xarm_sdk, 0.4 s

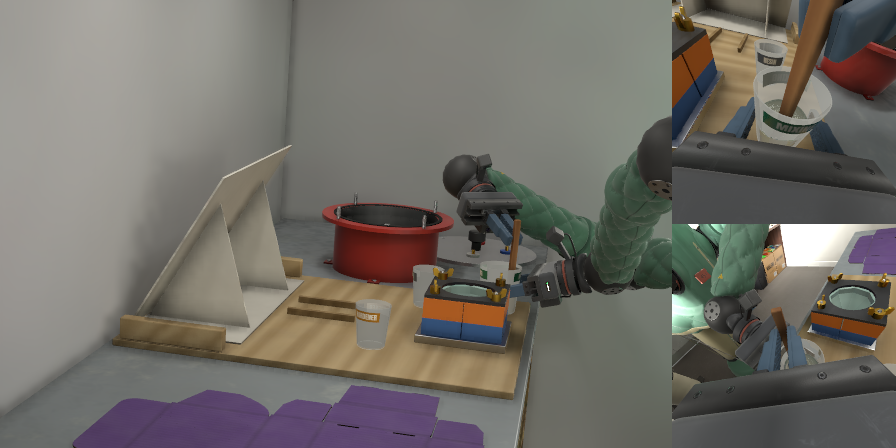R 581 -445 151, -18 91 -37, 98 19 1, 11. L 600 -448 51, 82 -47 -32, -50 -87 0, 67. Base. Camera 1302 1445 576, -20 -96 -21, -98 19 7
right.set_servo_cartesian([580.9, -444.5, 151.0, 179.1, -68.1, 101.9])
right.set_gripper_position(83)
left.set_servo_cartesian([600.1, -448.2, 51.0, -179.3, -71.2, -30.7])
left.set_gripper_position(521)
base.move(0.0, 0.0, 0.0)

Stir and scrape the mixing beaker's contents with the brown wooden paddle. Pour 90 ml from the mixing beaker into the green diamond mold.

right.set_servo_cartesian([623.5, -479.5, 149.9, 179.0, -68.4, 101.9])
right.set_gripper_position(1)
left.set_servo_cartesian([600.6, -449.0, 50.8, -179.2, -71.2, -30.8])
left.set_gripper_position(495)
base.move(-0.1, -0.2, -0.1)
